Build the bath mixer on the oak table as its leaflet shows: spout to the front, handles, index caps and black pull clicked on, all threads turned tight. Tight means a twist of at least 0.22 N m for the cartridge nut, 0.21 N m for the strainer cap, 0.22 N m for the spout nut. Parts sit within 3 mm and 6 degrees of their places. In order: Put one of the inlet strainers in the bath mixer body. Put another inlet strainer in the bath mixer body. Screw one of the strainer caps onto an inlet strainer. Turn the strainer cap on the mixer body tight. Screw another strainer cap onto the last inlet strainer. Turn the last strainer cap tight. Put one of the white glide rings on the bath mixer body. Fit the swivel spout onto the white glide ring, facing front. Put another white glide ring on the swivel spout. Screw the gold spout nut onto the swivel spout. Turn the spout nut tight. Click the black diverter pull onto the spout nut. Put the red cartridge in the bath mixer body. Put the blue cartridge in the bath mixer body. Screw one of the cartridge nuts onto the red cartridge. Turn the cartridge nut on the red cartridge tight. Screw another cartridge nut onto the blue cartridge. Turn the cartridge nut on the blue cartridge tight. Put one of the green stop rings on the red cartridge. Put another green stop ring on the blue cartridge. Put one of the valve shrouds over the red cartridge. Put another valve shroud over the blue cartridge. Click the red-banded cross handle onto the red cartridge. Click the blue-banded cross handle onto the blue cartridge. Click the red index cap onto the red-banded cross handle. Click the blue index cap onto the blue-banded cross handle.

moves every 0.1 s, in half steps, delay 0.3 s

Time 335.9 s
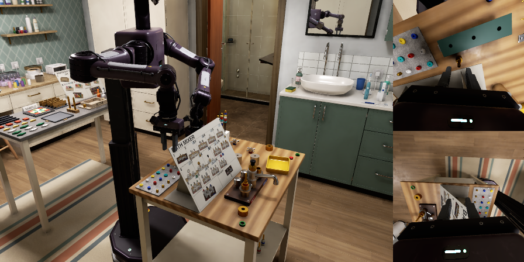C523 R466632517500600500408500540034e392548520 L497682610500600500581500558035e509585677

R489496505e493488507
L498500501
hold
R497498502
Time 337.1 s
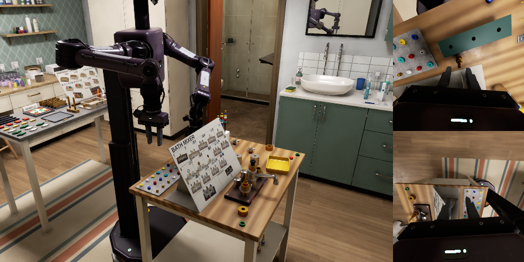C523 R457629520500600500408500540034e386542525 L497682610500600500581500558035e509585678

L499510506
L496524509
L496536509
L497544507
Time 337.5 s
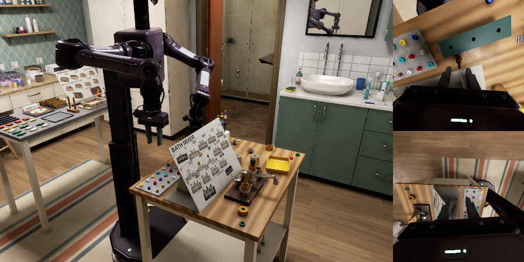C523 R457629520500600500408500540034e386542525 L497683611500600500581500558035e509585678

L498546501
L498546501
L498536501
L497524502
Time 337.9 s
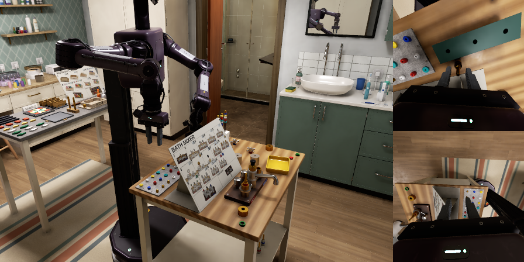C523 R457629520500600500408500540034e386542525 L497692612500600500581500558035e507590677

hold
L499502503
L499498503499500498482
hold
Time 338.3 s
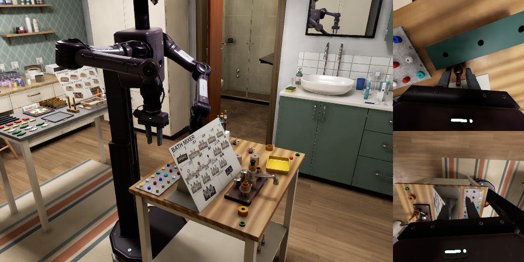C523 R457629520500600500408500540034e386542525 L497698611500600500581500558035e504592676

hold
hold
hold
hold
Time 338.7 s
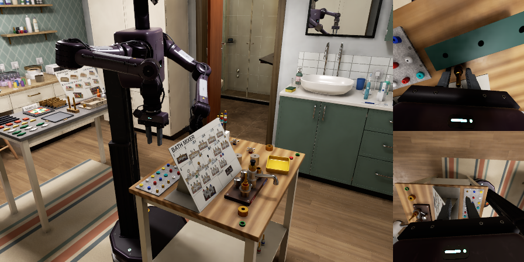C523 R457629520500600500408500540034e386542525 L497698611500600500581500558026e505592676

hold
L499500503500500500495
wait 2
L498486501
L498470501e512482500
L499448503
L500426504
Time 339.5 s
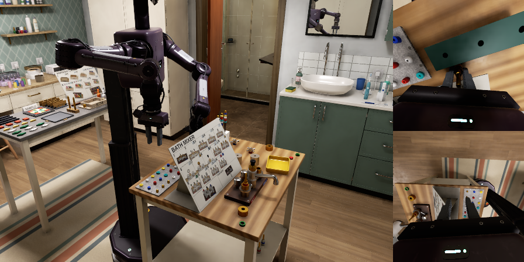C523 R457629520500600500408500540034e386542525 L497698612500600500581500558020e505592677

L504408510
L511398517e532438518
L522400531e539410520
L536408546501502502500e536404534
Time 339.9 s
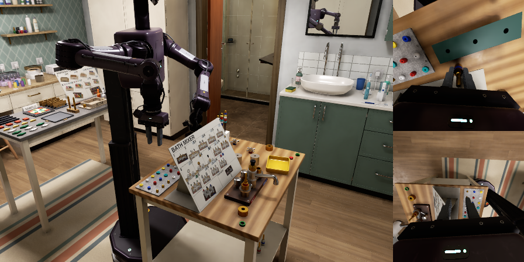C523 R457629520500600500408500540034e386542525 L497687612500600500581500558021e508587679

L552426560e526416550
L564442564e518424559
L577448548e510442546
L588446523e504458521
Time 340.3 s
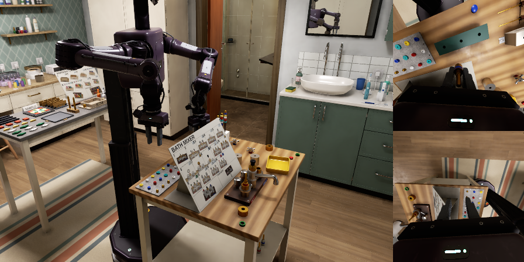C523 R457629520500600500408500540034e386542525 L502666618500600500582500558021e516570685

L591450497e504452491
L589454480e498446463
L576460471501502497500
L558466473
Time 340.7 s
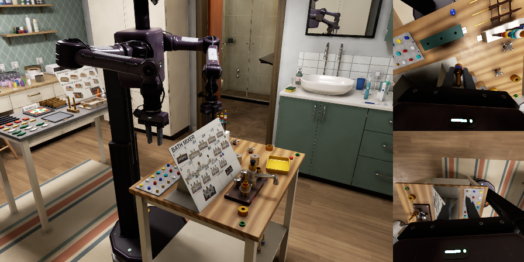C523 R457628520500600500408500540034e386542525 L522652628499600500582501557021e519553695

L539478483
L524486492
L511492498
hold
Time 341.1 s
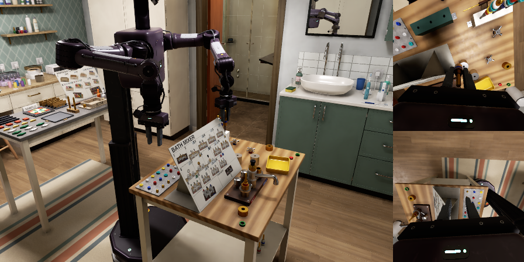C523 R457629519500600500408500540034e386542525 L538644621500600500582500557021e518548687

hold
hold
hold
hold
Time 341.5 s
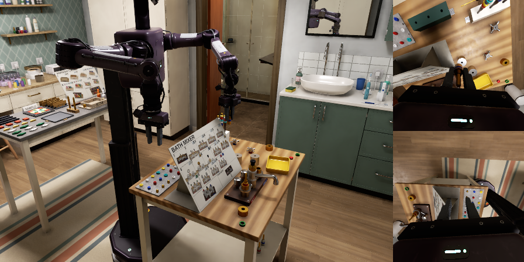C523 R457629520500600500408500540034e386542525 L540643620500600500582500557021e518548686

B506502493
B516505482
B527507469
B536509460
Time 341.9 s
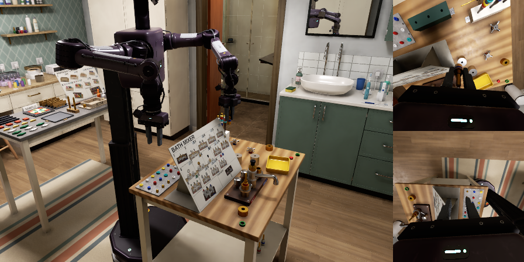C523 R457629520500600500408500540034e386542525 L540643620500600500582499557021e518548686

B542511454
B544511451
B543511451
B538510456
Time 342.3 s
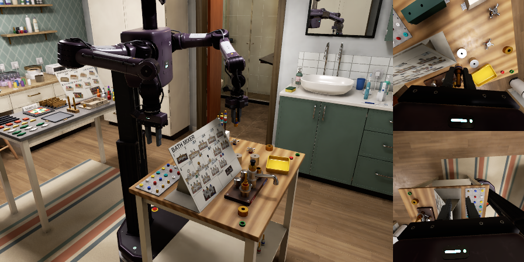C523 R458629518500600500414500551034e388542531 L553643607500600500589500546021e539548675

B531508464
B522505475
B511503487
B506500491
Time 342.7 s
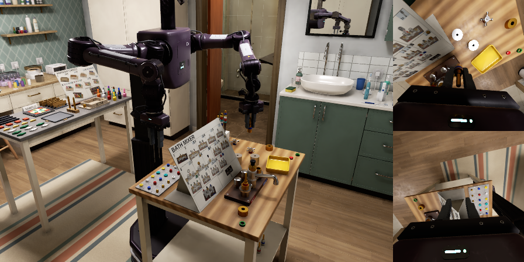C523 R459629516500600500422500562034e390542540 L565643591500600500594500534021e560548661

B513499482
L498498504 B524498467
B531497458
B530497461
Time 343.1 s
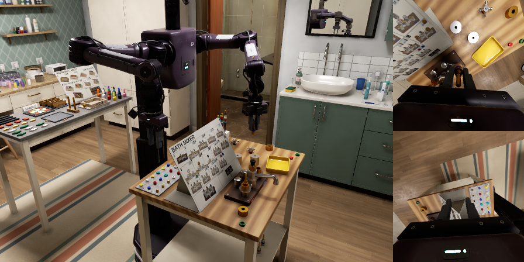C523 R456628515500600500425500566034e391542541 L566642586501600500596499529021e566548655

B523498472
B510499487
L486490516497500499500
hold
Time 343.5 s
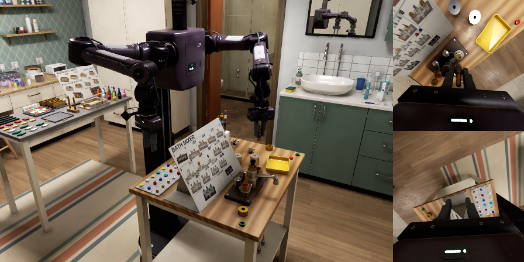C523 R455629507500600501432499574034e391542542 L572644565500600501598500518021e577548635

hold
hold
hold
hold
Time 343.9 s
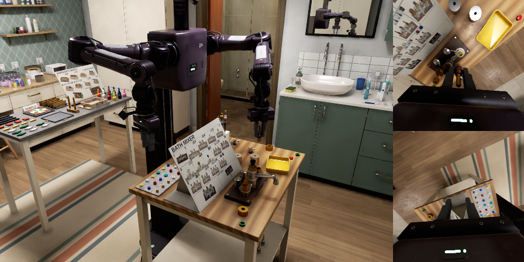C523 R451628510500600500433500574034e390542544 L569642567501600499598500518021e578548636

hold
hold
hold
R509504506500498500500e514494477 L498510508
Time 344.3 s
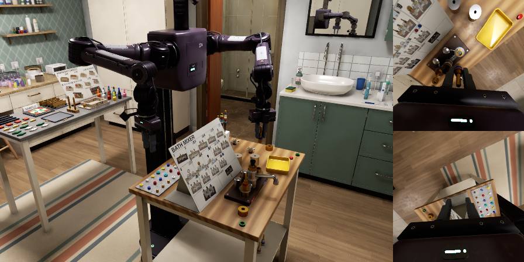C523 R454629508500600501433499574034e390542543 L571644565500600500598500518021e577548635

R531516500500494500500e528482459 L506530506
R552528496500488500500e544478442 L509552504
R569538497500484500504e556492427 L508570505
R585548501500478500500e569524414 L504588507
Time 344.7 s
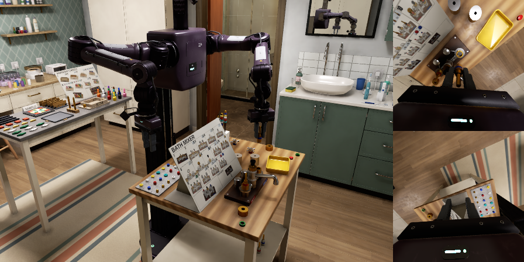C523 R455630509500600500431500573034e393540539 L570646567500600500598500518021e577550635

R594554503499472498509 L499598506
R596556503499468498500 L498588504
R598554502498466501515 L498570504
R600556501498464501500 L498548504
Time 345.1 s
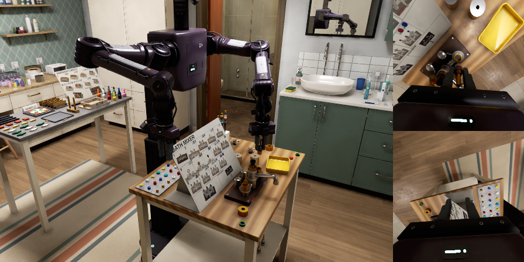C523 R474641508500600501420500560034e407544522 L572666567500600500598500518021e575561633

R600556501499464498506 L500528504
R600556501499464498500 L499512503
R598556502499462498500e602560478
R598556502499462498500e603552487
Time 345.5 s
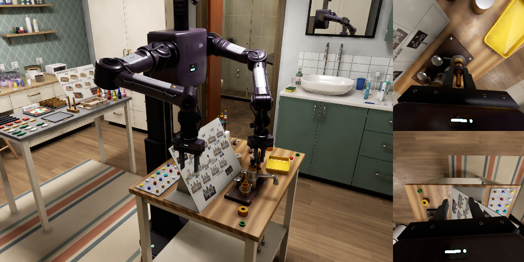C523 R494653508499600501408499539055e422556511 L572677567500600500598500518021e573568631

R602554500499464498500
R600556501500466500500
R597558500499468498500
R593562501499470498500
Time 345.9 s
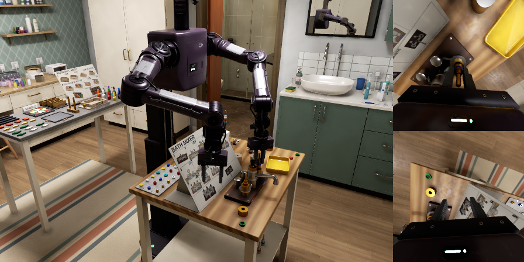C523 R519668507500600501400500508055e450572506 L572678567500600500598500518021e572569631

R585566501499472498500
R564566500497478499500
R540562501497486499500
R520548502499492498500
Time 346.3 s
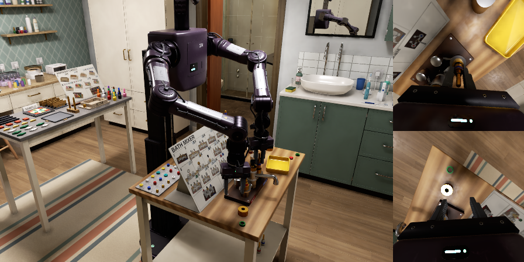C523 R540682507499600501401500484055e473582511 L572678567500600500598500518021e572569631

R504530502
R497512502
hold
hold
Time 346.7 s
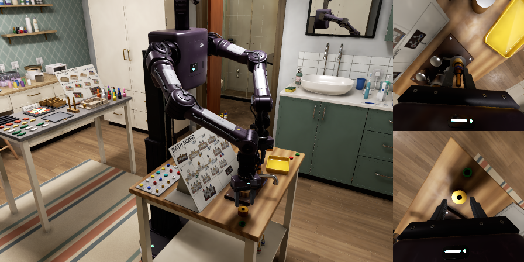C523 R546693507499600500403500477055e482587517 L572678567500600500598500518021e572569631

R499498503 L500498504
hold
hold
L498498504
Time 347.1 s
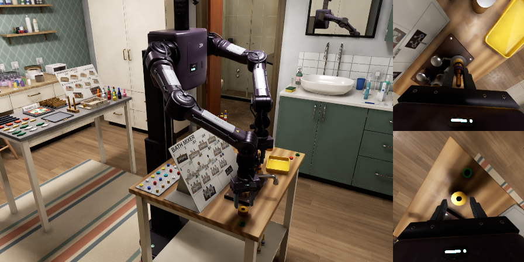C523 R546694507500600500403500477055e482587517 L572678567500600500598500518021e572569631

L498500504
L499506503
L499508503
L498508504
L499508503
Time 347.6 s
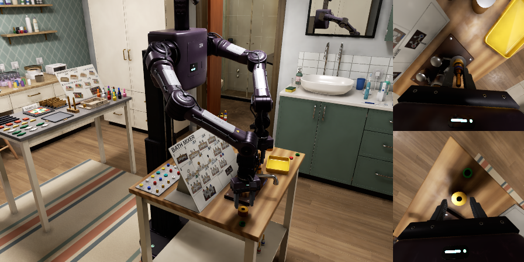C523 R546694507500600500403500477055e482587517 L572679567500600500598500518021e572569631

L499510503
L499510503
L499508503
L500508504
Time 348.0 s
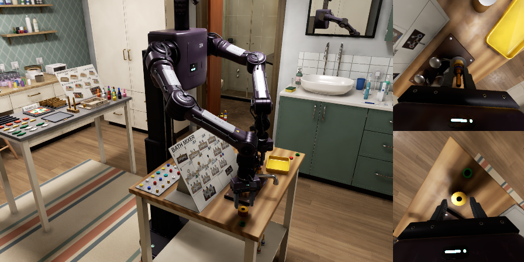C523 R546694507500600500403500477055e482587517 L572681567500600500598500518021e571571630

L499508506
L499508506
L499504503
hold
